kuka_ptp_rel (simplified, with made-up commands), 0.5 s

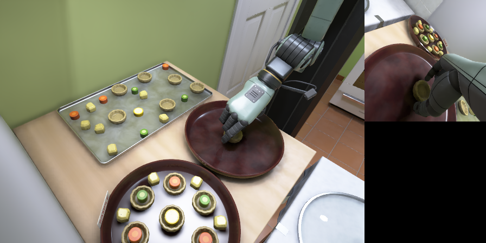R joints -7 -6 122 -15 -79 5, 523 8 34, 2 -17 -98, 100 -7 3, 42, tips 19 14 148, 19 98 150, 8 52 88, -13 49 78. Torso joints 616. Base. Camera 969 167 511, -54 -44 -71, -68 73 7

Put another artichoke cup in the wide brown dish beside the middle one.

PTP_REL {A1 7.95, A2 7.29, A3 0.45, A4 2.83, A5 -6.59, A6 -2.31}
GRIP(45.7)
SET_thumb({thumb_x 0.0, thumb_y -1.2, thumb_z 0.0})
SET_index({index_x 0.0, index_y 2.3, index_z 0.0})
